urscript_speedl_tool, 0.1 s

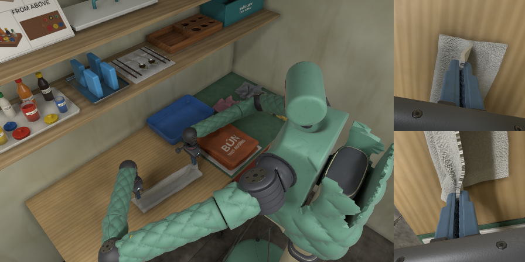R -13 1341 1081, 10 99 -13, -61 17 77, 3. L -312 1339 848, 11 99 -12, -61 16 77, 3. Base. Camera 1440, 0 71 71, 100 0 0

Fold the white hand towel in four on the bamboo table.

speedl(in_tool([0.000, -0.097, -0.024, 0.08, -0.03, 0.01]), a=5) # right
rq_move(250) # right
speedl(in_tool([0.003, -0.086, -0.022, 0.14, 0.04, -0.02]), a=5) # left
rq_move(253) # left
set_base([0.000, 0.000, 0.00])
